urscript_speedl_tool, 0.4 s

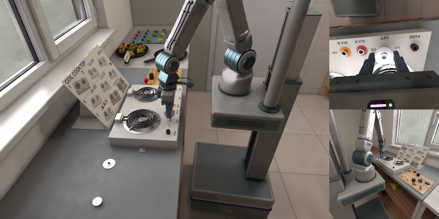R -4 565 729, 0 100 0, -12 0 -99, 42. Base. Camera 668, -3 60 80, 100 4 0

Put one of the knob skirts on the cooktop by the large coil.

speedl(in_tool([0.004, 0.006, 0.013, 0.00, 0.00, 0.00]), a=5)
rq_move(172)
set_base([0.000, 0.000, 0.000])
